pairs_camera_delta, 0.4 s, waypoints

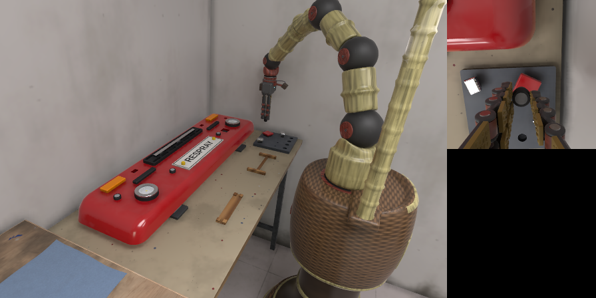R 226 -181 1541, -3 89 45, 43 -40 81, 21. Base. Camera 1471, 3 -89 -46

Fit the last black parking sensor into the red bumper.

position x=-149 y=-31 z=+12 rotation rx=+0.0 ry=-0.2 rz=+0.4 grip=-21 | base forward=+0 left=+0 turn_left=+0.0
